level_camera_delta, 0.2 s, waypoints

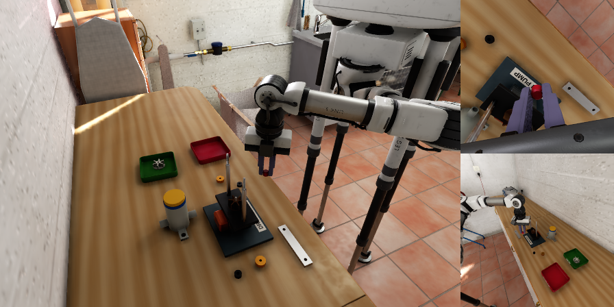R 86 491 584, 0 100 0, 98 0 -21, 15. Base. Camera 1561, -1 60 80, 100 2 0

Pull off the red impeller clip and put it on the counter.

R514549511501500500485 B500500500
